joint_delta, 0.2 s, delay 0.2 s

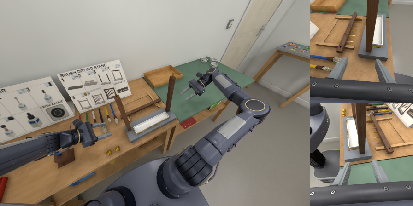R joints 79 52 74 66 -17 99 -104, 421 -431 994, 4 80 -60, 100 -1 5, 50. L joints -7 15 -19 126 60 48 41, 395 101 978, 24 -78 -57, -97 -23 -10, 64. Torso joints 491. Base. Camera 43 -34 1502, 60 -27 -75, -41 -91 0

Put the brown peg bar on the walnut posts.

R500501499500499499499500 L466561501453536493503481 T501 B500500500
